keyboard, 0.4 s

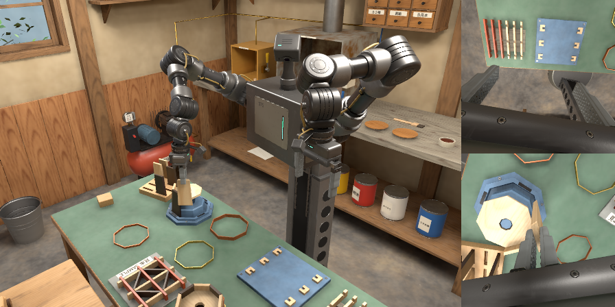R -206 728 1218, -1 100 -9, -7 -9 -99, 8. L 198 496 804, 0 100 0, -53 0 85, 110. Base. Camera 920, -2 45 89, 100 3 0

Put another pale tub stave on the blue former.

R> f48 w4 i1 x8
